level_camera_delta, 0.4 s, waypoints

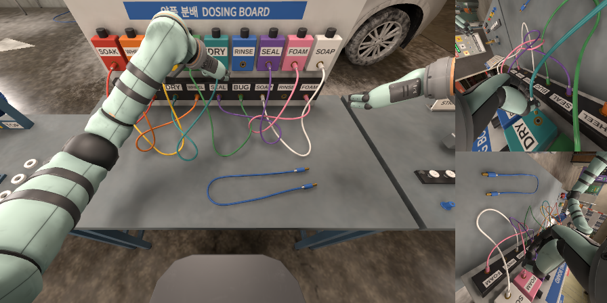R 308 252 338, 1 60 80, -95 27 -19, 0, tips 15 31 90, 15 47 91, 6 37 62. L -38 286 497, -5 61 79, -95 -27 15, 6, tips 15 -36 103, 15 -54 93, 3 -54 106. Base. Head 0 45. Camera 1327, 0 81 58, 100 0 0

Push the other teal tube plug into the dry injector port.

R500500500t500500499i500500500m500500500 L498502514501501500494t503471482i501508498m501511495 B500500500
